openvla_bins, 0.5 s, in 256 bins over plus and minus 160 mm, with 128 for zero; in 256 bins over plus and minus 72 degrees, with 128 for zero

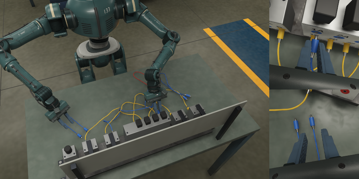R -346 181 1085, 40 77 49, -59 63 -50, 28. L 127 116 1124, 19 90 38, -94 29 -21, 13. Base. Camera 1056, 0 -62 -78

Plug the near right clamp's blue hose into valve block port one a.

136 140 141 128 127 127 65 133 139 119 128 128 128 0 128 128 128
